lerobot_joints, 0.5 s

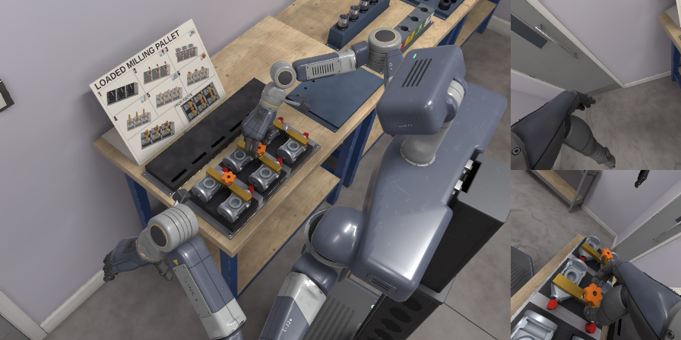R joints 48 87 -97 93 113 -57 -50, 457 -103 104, 0 -1 -100, 7 100 -1, 43, tips 15 17 125, 23 76 125, 6 76 125, -10 40 66, -22 39 60. L joints 87 88 -59 106 73 -98 31, 403 438 272, -13 7 -99, -93 -35 10, 96, tips 15 12 123, 21 -106 124, 4 -106 125, -13 -107 122, -28 -104 102. Torso joints 606. Base. Camera -4 662 1215, 31 -50 -81, -83 -56 3
{"right_j1.pos": 47.5, "right_j2.pos": 86.6, "right_j3.pos": -96.9, "right_j4.pos": 93.0, "right_j5.pos": 113.4, "right_j6.pos": -56.6, "right_j7.pos": -49.6, "right_grip.pos": 45, "right_thumb_x.pos": 14.5, "right_thumb_y.pos": 17.5, "right_thumb_z.pos": 124.8, "right_index_x.pos": 23.3, "right_index_y.pos": 76.1, "right_index_z.pos": 125.1, "right_middle_x.pos": 6.2, "right_middle_y.pos": 75.6, "right_middle_z.pos": 125.3, "right_ring_x.pos": -10.2, "right_ring_y.pos": 39.9, "right_ring_z.pos": 65.8, "right_little_x.pos": -21.7, "right_little_y.pos": 38.7, "right_little_z.pos": 59.6, "left_j1.pos": 86.5, "left_j2.pos": 87.9, "left_j3.pos": -59.0, "left_j4.pos": 106.0, "left_j5.pos": 72.9, "left_j6.pos": -98.2, "left_j7.pos": 30.6, "left_grip.pos": 100, "left_thumb_x.pos": 15.1, "left_thumb_y.pos": 12.0, "left_thumb_z.pos": 123.1, "left_index_x.pos": 21.1, "left_index_y.pos": -105.7, "left_index_z.pos": 124.2, "left_middle_x.pos": 4.0, "left_middle_y.pos": -106.2, "left_middle_z.pos": 125.3, "left_ring_x.pos": -12.5, "left_ring_y.pos": -106.9, "left_ring_z.pos": 121.5, "left_little_x.pos": -28.1, "left_little_y.pos": -104.4, "left_little_z.pos": 102.2, "t1.pos": 605.9, "forward.pos": 0.0, "left.pos": 0.0, "turn_left.pos": 0.0}

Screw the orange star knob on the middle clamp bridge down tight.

{"right_j1.pos": 25.7, "right_j2.pos": 83.9, "right_j3.pos": -92.2, "right_j4.pos": 65.4, "right_j5.pos": 120.2, "right_j6.pos": -96.8, "right_j7.pos": -107.1, "right_grip.pos": 45, "right_thumb_x.pos": 14.6, "right_thumb_y.pos": 18.3, "right_thumb_z.pos": 124.8, "right_index_x.pos": 23.8, "right_index_y.pos": 76.0, "right_index_z.pos": 125.5, "right_middle_x.pos": 6.2, "right_middle_y.pos": 76.1, "right_middle_z.pos": 125.7, "right_ring_x.pos": -10.3, "right_ring_y.pos": 39.9, "right_ring_z.pos": 65.9, "right_little_x.pos": -21.4, "right_little_y.pos": 38.7, "right_little_z.pos": 59.5, "left_j1.pos": 86.8, "left_j2.pos": 87.4, "left_j3.pos": -59.4, "left_j4.pos": 106.5, "left_j5.pos": 72.4, "left_j6.pos": -97.9, "left_j7.pos": 30.6, "left_grip.pos": 100, "left_thumb_x.pos": 15.1, "left_thumb_y.pos": 12.0, "left_thumb_z.pos": 123.1, "left_index_x.pos": 21.1, "left_index_y.pos": -105.7, "left_index_z.pos": 124.2, "left_middle_x.pos": 4.0, "left_middle_y.pos": -106.2, "left_middle_z.pos": 125.3, "left_ring_x.pos": -12.5, "left_ring_y.pos": -106.9, "left_ring_z.pos": 121.5, "left_little_x.pos": -28.1, "left_little_y.pos": -104.4, "left_little_z.pos": 102.2, "t1.pos": 610.1, "forward.pos": 0.1, "left.pos": 0.1, "turn_left.pos": 0.0}
